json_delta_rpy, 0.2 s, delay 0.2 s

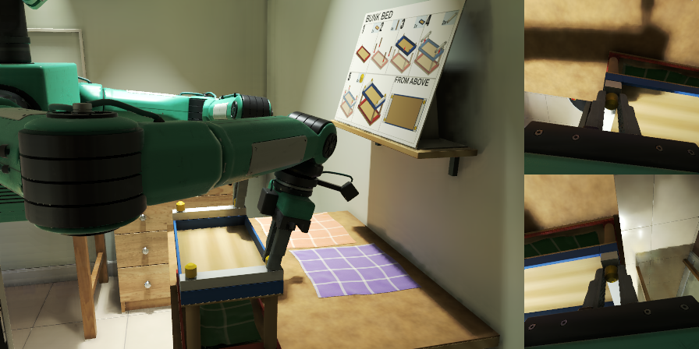R 508 -360 195, -26 0 -97, 0 -100 -1, 18. L 506 -48 194, -14 0 -99, 0 -100 0, 18. Base. Camera 346 -995 518, 21 94 -26, 98 -22 0

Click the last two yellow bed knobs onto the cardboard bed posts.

{"right": {"position": {"x": -0.2, "y": -0.2, "z": 2.7}, "grip": 0.00}, "left": {"position": {"x": 0.1, "y": 0.7, "z": 2.6}, "grip": 0.00}}
